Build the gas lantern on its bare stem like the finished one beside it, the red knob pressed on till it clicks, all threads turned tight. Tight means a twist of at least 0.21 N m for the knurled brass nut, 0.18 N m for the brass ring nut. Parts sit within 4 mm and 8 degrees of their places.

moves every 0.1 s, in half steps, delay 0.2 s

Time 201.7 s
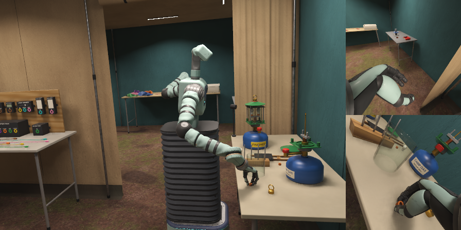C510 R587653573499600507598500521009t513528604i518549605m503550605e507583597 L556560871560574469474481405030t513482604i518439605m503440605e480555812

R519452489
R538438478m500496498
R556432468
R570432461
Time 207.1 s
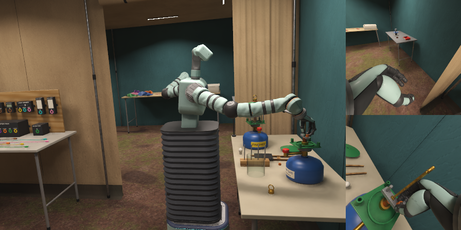C510 R662595581502600508599497516008t513529604i518548605m503550605e571559597 L556560871560574469474481405030t513482604i518439605m503440605e480555812

R499494496t500499500i500501500
R501486480t500498500i500502500m500502500
R496476463499498498500t500498500i500502500m500503500
R471464462494494499500t500495500i500506500m500506500
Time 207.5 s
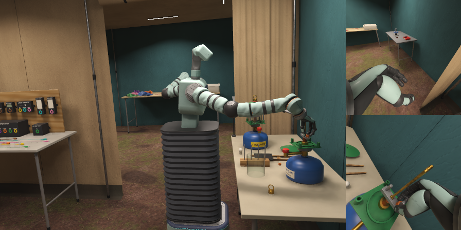C510 R662594579502600508599497516012t513526605i518551605m503551605e572558597 L556560871560574469474481405030t513482604i518439605m503440605e480555812

R441456471493490500500t500495500i500507500
R414462499490484500500m500504500
R403476536487480499500i500503500
R419500573486478500500t500499500
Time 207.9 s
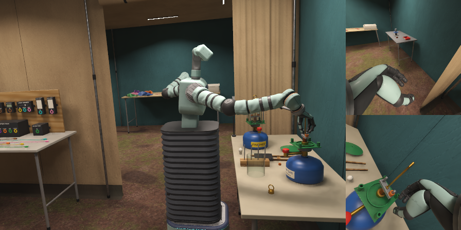C510 R651586573502600502597497524023t513522605i518557605m503557605e562556591 L556560871560574469474481405030t513482604i518439605m503440605e480555812

R448522600488476501500
R476544609490474500500
R495562606490474500500
R504574597492472499500
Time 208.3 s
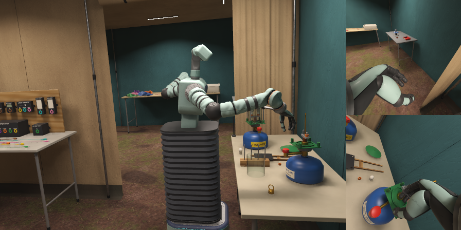C510 R638590592504600492591500541024t513521605i518558605m503558605e545560586 L555560871560574469474481405030t513482604i518439605m503440605e480555812

R510582588493472497500
R514586580493472497500
R517588576495472496500
R519590572497474495500
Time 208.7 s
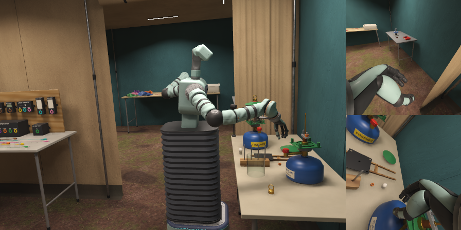C510 R640609611508599486581502559024t513521605i518558605m503558605e548571591 L556560871560574469474481405030t513482604i518439605m503440605e480555812

R521592568497476495500
R520592564497476495500
R518588561498478494500
R514576549498484494500
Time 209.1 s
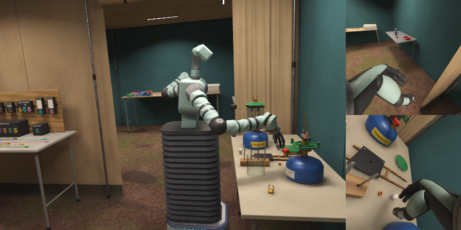C510 R645630626514598485568502573024t513521605i518558605m503558605e554584600 L556560871560574469474481405030t513482604i518439605m503440605e480555812

R510560535499490496500
R504540519500494497500
R501522509
R501510502
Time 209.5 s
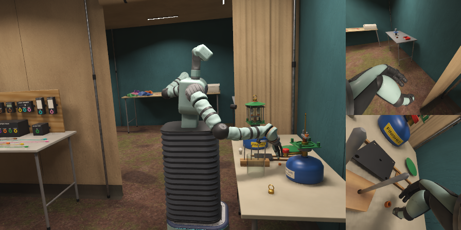C510 R648644635518597486561500579025t513521605i518558605m503558605e557591608 L556560871560574469474481405030t513482604i518439605m503440605e480555812

R500502500
R500498500
hold
hold
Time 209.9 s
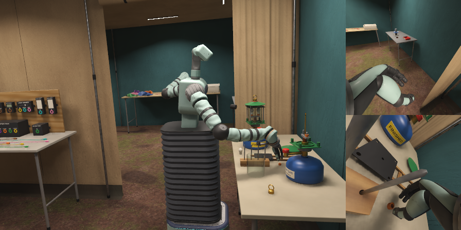C510 R648646635518597486561500579025t513521605i518558605m503558605e557592609 L556560871560574469474481405030t513482604i518439605m503440605e480555812

hold
hold
hold
R500498497
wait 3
R499506498
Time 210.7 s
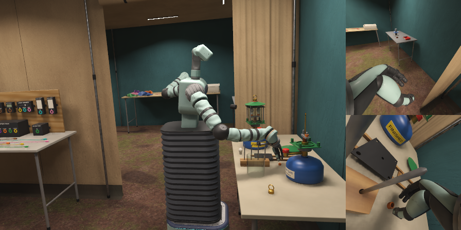C510 R648646635518597486561500579025t513521605i518558605m503558605e557592609 L556560871560574469474481405030t513482604i518439605m503440605e480555812

R499516498
R500524500
R500526500500502500500
R499520498
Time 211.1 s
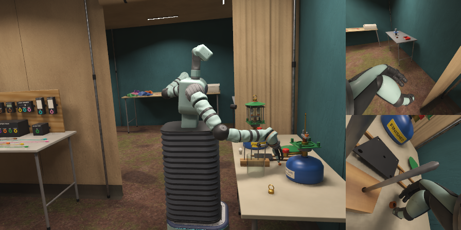C510 R648649635518597486561500579025t513521605i518558605m503558605e558593610 L556560871560574469474481405030t513482604i518439605m503440605e480555812

R497512500
R498506501
hold
R500498500
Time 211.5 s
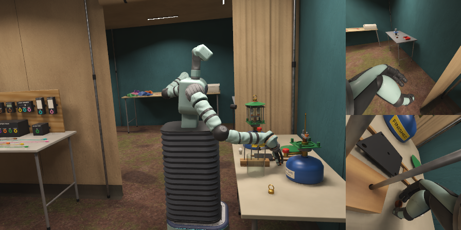C510 R648653635518597486561500579024t513521605i518558605m503558605e558595612 L556560871560574469474481405030t513482604i518439605m503440605e480555812

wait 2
Rt500506500i500495500m500494500
hold
Ri500495500m500494500
Rt500505500i500495500m500494500
Rt500505500i500495500m500494500
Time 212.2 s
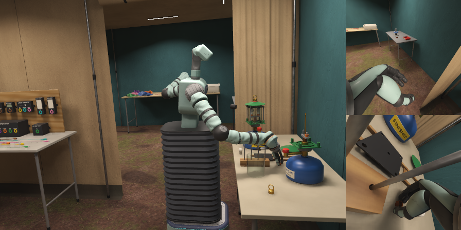C510 R648653635518597486561500579016t513526605i518554605m503553606e558595612 L556560871560574469474481405030t513482604i518439605m503440605e480555812

Rt500505500i500494500m500494500
Rt500500499i500494500m501500499
Rt500505498i500497499m501497498
Rt500511497i499496498m501496498
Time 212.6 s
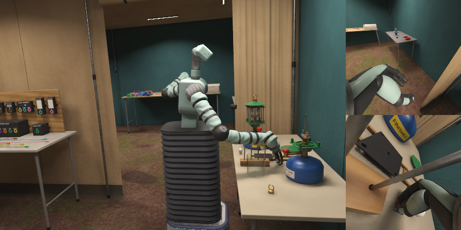C510 R648653635518597486561500579009t513528605i518550606m503549607e558595612 L556560871560574469474481405030t513482604i518439605m503440605e480555812

Rt501515495i499494497m500494498
R500488497t501511497i499496498m500496498
R501466494m500495498
R503442491500508500500t500509497i500495498
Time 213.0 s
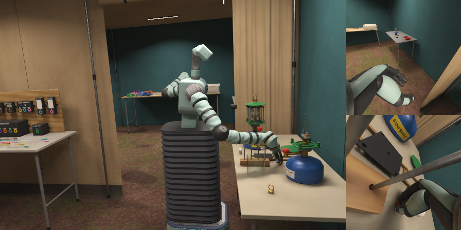C510 R648653635518597486561500579008t513529605i518549605m503550606e558594611 L556560871560574469474481405030t513482604i518439605m503440605e480555812

R506422481500522500500
R511406473501534502500
R513398466501544502500t500510497
R514396461500550500500t501511497i499494498m500494498
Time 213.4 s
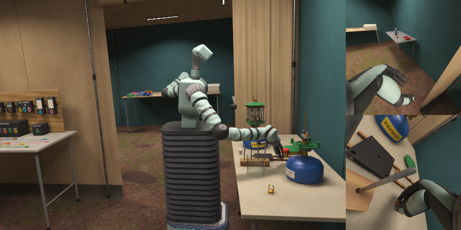C510 R649639632516597484570500571008t513529605i518549605m503550606e557589605 L556560871560574469474481405030t513482604i518439605m503440605e480555812

R517398459500552500500t501513496i499493497e513470484
R519404457500552500500
R522406455500552500500i500493498m501494497
R526412450500552500500
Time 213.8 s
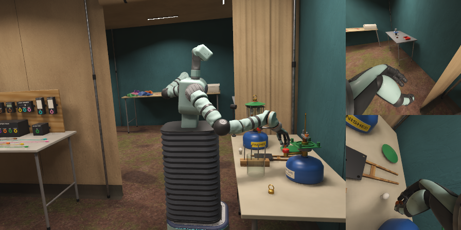C510 R653617623509597479591500540008t513529605i518549605m503549606e559581601 L556560871560574469474481405030t513482604i518439605m503440605e480555812

R531420439498554501500t500509498i500495499m501496498
R530424431498552501500t500509497
R525424424500548500500t500511497i499494498m501495498
R520432427499542498500t501512496
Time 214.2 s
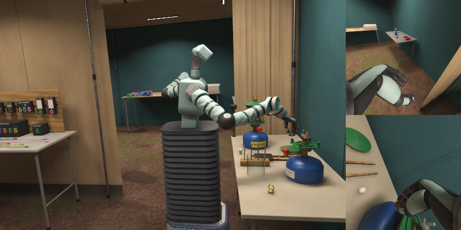C510 R658598610499597477600501501008t513529605i518549605m503549606e568572600 L556560871560574469474481405030t513482604i518439605m503440605e480555812

R514450436499532498500i499493497m500494497
R508472453500518500500t501513496
R505496472
R501506487t501511496i500495498m501495498
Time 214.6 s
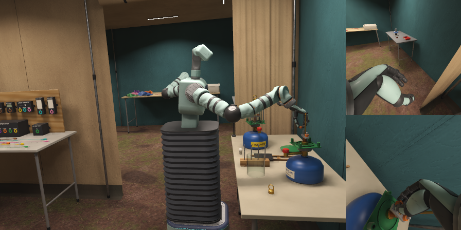C510 R663586595494597479596500473008t513529605i518549605m503549606e574565601 L556560871560574469474481405030t513482604i518439605m503440605e480555812

R499504496t500509497m501496498
R499500498499500498500
hold
Ri499496499
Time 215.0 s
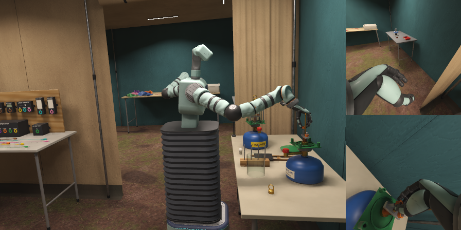C510 R663587592493597478596501472008t513529605i518549605m503549606e573565601 L556560871560574469474481405030t513482604i518439605m503440605e480555812

R498498501
hold
hold
hold
